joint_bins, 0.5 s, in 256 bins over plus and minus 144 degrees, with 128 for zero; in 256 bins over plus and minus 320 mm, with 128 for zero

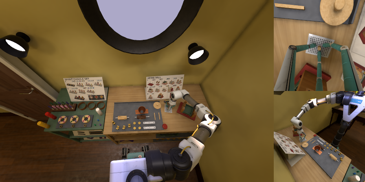R joints 61 58 -84 70 -98 67 -140, 535 -417 17, 0 0 -100, 88 -47 0, 28, tips 0 -20 200, 18 10 200, -18 10 199. Torso joints 523. Base. Camera 45 -17 1184, 54 -4 -84, -8 -100 -1

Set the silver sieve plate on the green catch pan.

128 128 128 128 128 128 128 19 128 132 128 125 126 128 131 127 128 128 128 128 128
